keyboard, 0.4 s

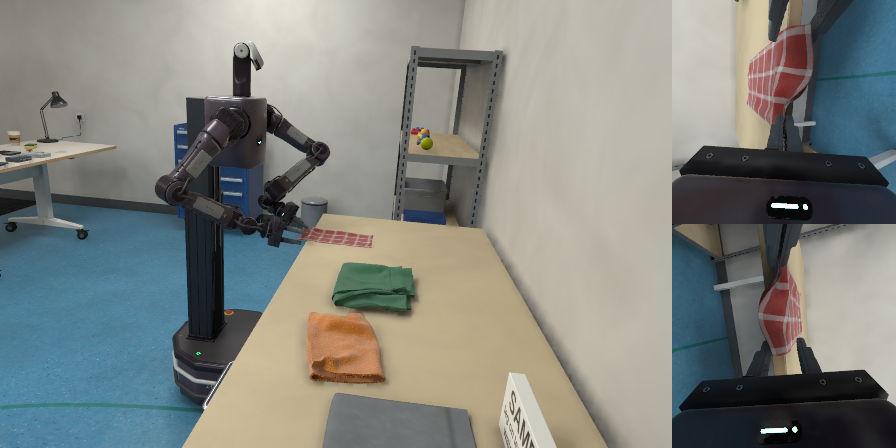R -109 611 1768, 97 22 13, 22 -97 -4, 36. L -97 607 1885, 82 44 -36, -45 89 7, 2. Base. Camera 1417, 2 29 96, 100 -6 0

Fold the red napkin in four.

R> a5 r6 w1 i1 e1 j3 x10 L> x2
